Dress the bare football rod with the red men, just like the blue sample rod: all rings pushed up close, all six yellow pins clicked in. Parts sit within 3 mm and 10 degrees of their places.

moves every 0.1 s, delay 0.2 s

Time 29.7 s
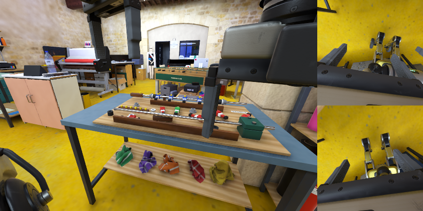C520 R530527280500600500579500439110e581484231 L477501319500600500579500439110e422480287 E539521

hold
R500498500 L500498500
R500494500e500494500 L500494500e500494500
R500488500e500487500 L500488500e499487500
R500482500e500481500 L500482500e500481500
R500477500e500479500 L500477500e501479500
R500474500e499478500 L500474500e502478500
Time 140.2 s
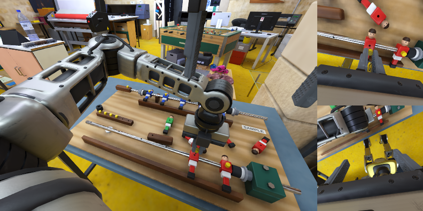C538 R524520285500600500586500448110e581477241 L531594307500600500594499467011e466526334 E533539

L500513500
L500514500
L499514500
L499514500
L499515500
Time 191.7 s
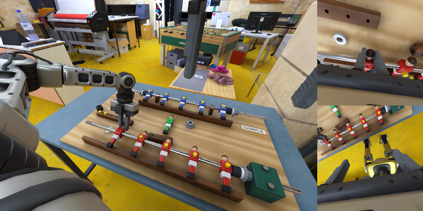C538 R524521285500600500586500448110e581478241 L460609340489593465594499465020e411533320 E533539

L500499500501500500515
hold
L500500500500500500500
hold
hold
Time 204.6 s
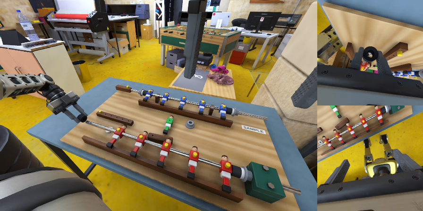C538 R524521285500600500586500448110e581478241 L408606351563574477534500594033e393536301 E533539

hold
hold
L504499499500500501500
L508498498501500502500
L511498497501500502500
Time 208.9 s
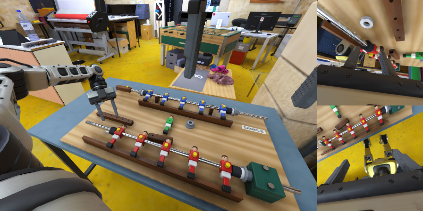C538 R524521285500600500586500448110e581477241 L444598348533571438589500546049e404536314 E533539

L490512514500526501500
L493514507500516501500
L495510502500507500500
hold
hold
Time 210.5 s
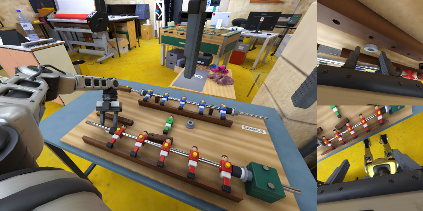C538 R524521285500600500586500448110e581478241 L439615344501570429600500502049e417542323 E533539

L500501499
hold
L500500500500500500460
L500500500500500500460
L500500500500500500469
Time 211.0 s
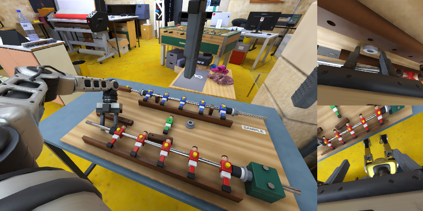C538 R524521285500600500586500448110e581478241 L439616343501571429600500502049e416542323 E533539

hold
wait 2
L500494506
L499487513501502500500
L493481517507509500500
L486479518514516499500
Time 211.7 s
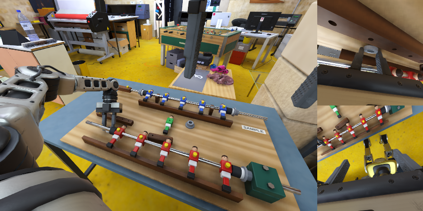C538 R524521285500600500586500448110e581478241 L439615344502570429600500502030e417542323 E533539

L483483515518522496500e477481487
L483489510520526494500
L484492507521527492500
L484492507521527490500
L485492506519527488500
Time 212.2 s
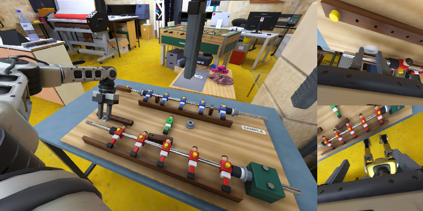C538 R524521285500600500586500448110e581478241 L432606352485587452595499469030e408535318 E533539

L487493505517527486500
L487493504516527484500
L488493502514527483500e476507458
L488492501512527481500e480510460
L489493500510528480500
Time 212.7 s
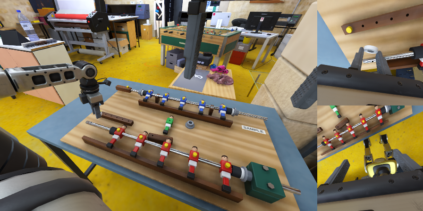C538 R524521285500600500586500448110e581478241 L424602355495600494567499425030e391535297 E533539

L488493498508528479500
L489493497506527478500
L488494495503527478500
L487495494501528478500
L486496493499528478500
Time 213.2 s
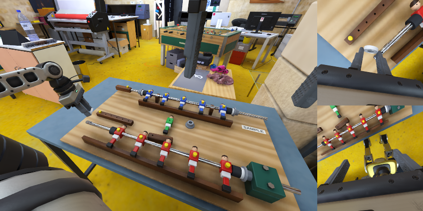C538 R524520285500600500586500448110e581477241 L417597355534594506520499402030e384539281 E533539

L486500492498527478500
L487514493497520483500
L489528496498513490500
L492529498
L496523500501502499500
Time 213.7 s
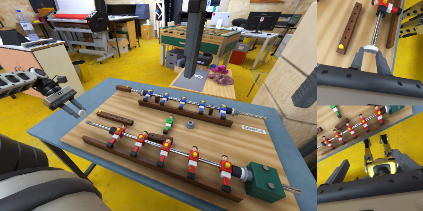C538 R524520285500600500586500448110e581477241 L409600350566572479471499404030e391537298 E533539

L499513500
hold
hold
hold
L505500498
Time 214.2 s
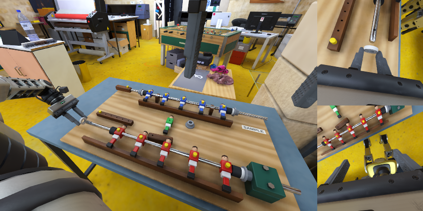C538 R524520285500600500586500448110e581477241 L408608350567570477467500406030e394537303 E533539

L510500497500500501500
L512500496
L513500495
L518500493e492499489
L526500491e491497488
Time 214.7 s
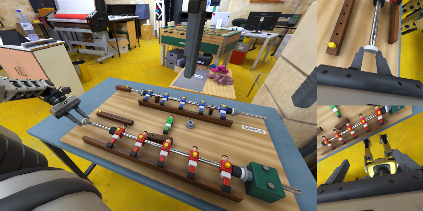C538 R524520285500600500586500448110e581477241 L412608349566571477467500406030e392537300 E533539

L535500487e491499484
L543500484
L546499483
L543499484
L532500487
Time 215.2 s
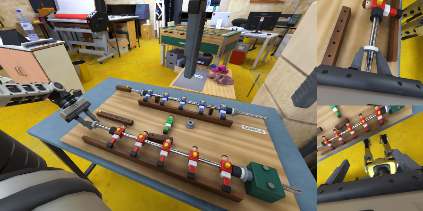C538 R524520285500600500586500448110e581478241 L428608343566571477467500406030e388537292 E533539

L522500491
L513500495
L508500497
L505500498
L503500499
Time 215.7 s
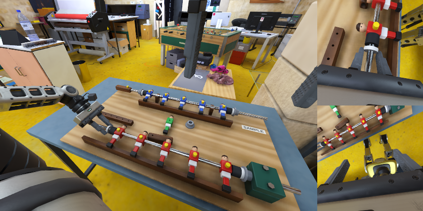C538 R524520285500600500586500448110e581477241 L444608338566571477467500406030e387536290 E533539

hold
hold
L501500500500500500513
hold
hold
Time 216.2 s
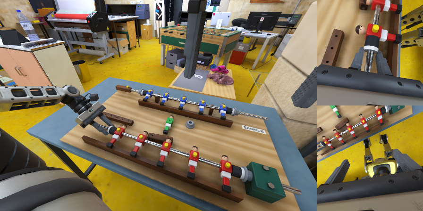C538 R524520285500600500586500448110e581477241 L445608337566571477467500406033e387536290 E533539

hold
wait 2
L500492500
L501483500
L505476500
L511473501500499500500
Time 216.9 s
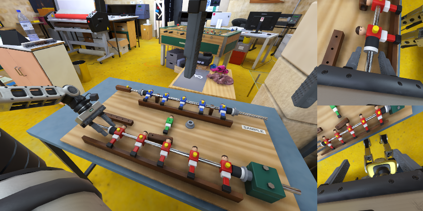C538 R524520285500600500586500448110e581477241 L446607337566571477467500406043e387536289 E533539

L525476505500497500500
L538480507500494500500
L548484508500491499500
L552488509500488499500
L553493510500487500500
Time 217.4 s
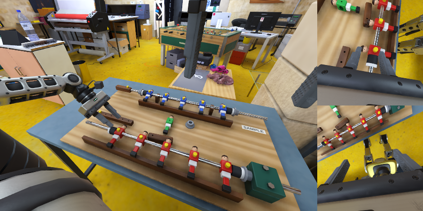C538 R524520285500600500586500448110e581477241 L456594339567571480472500404043e386536289 E533539

L553495510500487500500
L554497510500487500500
L554499510500487499500
L553502510500487499500
Re500500501 L552503510500487500500e532494534
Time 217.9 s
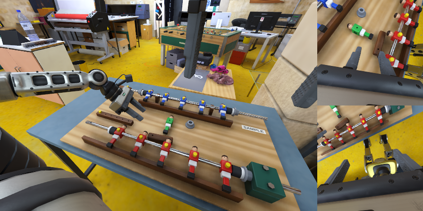C538 R524520285500600500586500448110e581477241 L486590345570571496495500400043e393535302 E533539

L552505511500487500500
L552506512501486500500
L552510510500486500500
L551512510500487500500
L548518510500490500500
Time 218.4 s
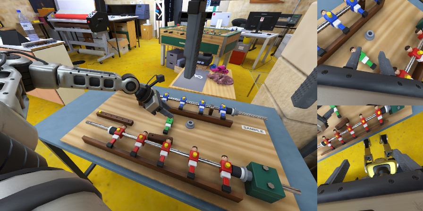C538 R524521285500600500586500448110e581478242 L515592351569571513519500402043e412532321 E533539

L542521509501492500500
L528522506501495500500
L514519504
L504512503
hold
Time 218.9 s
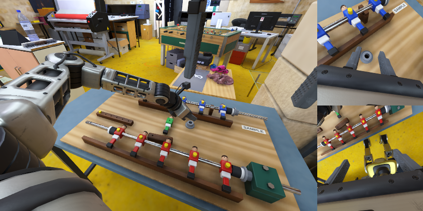C538 R524521285500600500586500448110e581478242 L539601355567570524534499406043e435537332 E533539

hold
hold
L500509501
L499517501
L499519500
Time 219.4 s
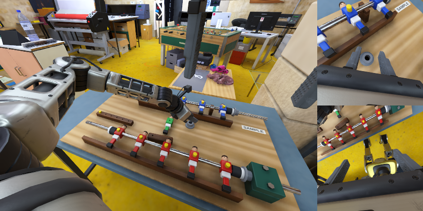C538 R524521285500600500586500448110e581478242 L540605356567570525535500406043e437539332 E533539

L500517501500499500500
L500513500
L500508500
L500504500
L500503500
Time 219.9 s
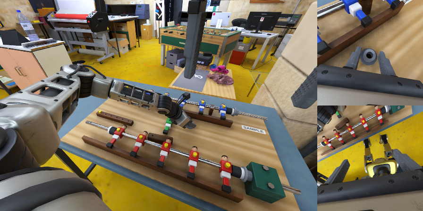C538 R524521285500600500586500448110e581478242 L540613356566571525536500407043e438544332 E533539

hold
hold
L500500500500500500460
L500500500500500500460
L500500500500500500471
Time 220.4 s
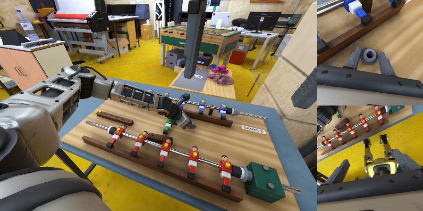C538 R524521285500600500586500448110e581478242 L540614356566571525536500407042e439545332 E533539

hold
hold
hold
hold
hold
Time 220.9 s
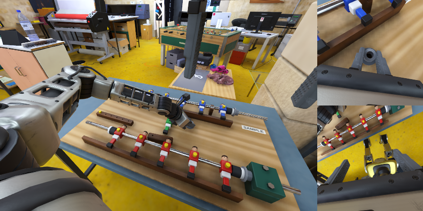C538 R524521285500600500586500448110e581478242 L540614356566570525536500407028e439545332 E533539

L497492500
L492483500500499501500e491486500
L477477501499495503500e480482497
L461477501497490506500e469480493
L450481502494483510500
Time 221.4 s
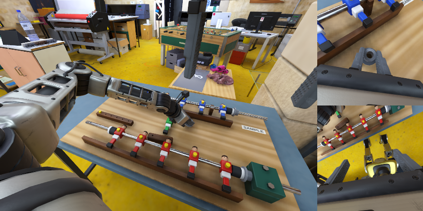C538 R524521285500600500586500448110e581478242 L537609356565571526537500407028e437543332 E533539

L446486502492476514500
L445489501489472515500
L445491501487471514500
L446492500485470513500
L446493498484469512500
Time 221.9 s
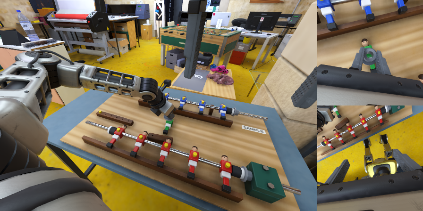C538 R524521285500600500586500448110e581478242 L509600357536587534571499429028e422534327 E533539

L446494497483469511500e485493491
L447495497481470508500e483494489
L448495496480470506500
L449495496480470504500
L450495496481470501500
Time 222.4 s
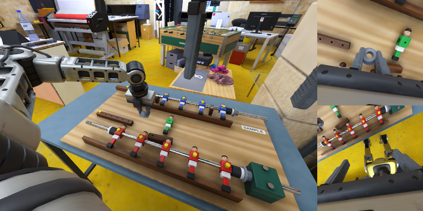C538 R524521285500600500586500448110e581478242 L480597355504599514598499479028e413531321 E533539

L451496495481469499500
L453496495480470497500
L454496497481470494500
L455497497483470492500
L455498497483471491500
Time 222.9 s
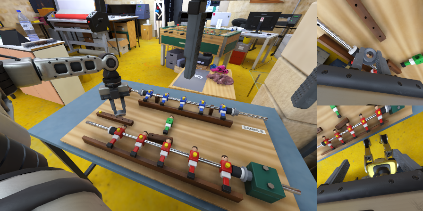C538 R524521285500600500586500448110e581478242 L453594351509597478593499537028e401532311 E533539

L456499499484471489500
L457499500486471487500
L455501501489472486500
L454503502491474486500
L457507502494480489500
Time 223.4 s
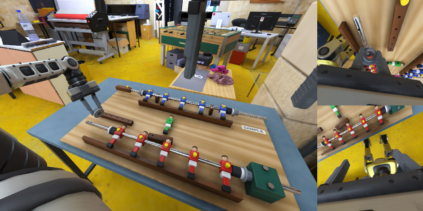C538 R524521285500600500586500448110e581478242 L428593350547582467558500581028e392535299 E533539

L462511502496487493500
L472520501498493497500
L483529501499497499500
L491528501
L497523500
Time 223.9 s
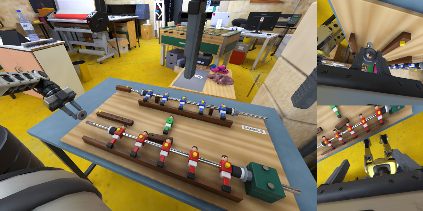C538 R524521285500600500586500448110e581478242 L408600350567571477533500594028e391535298 E533539

L500513500
L500504500
hold
hold
L505499499
L509499497
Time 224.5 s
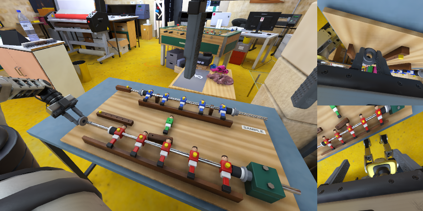C538 R524521285500600500586500448110e581478242 L406609350567571476533501594028e395537304 E533539

L511500496
L512500496501500500500
L515499494
L519499492
L527499490
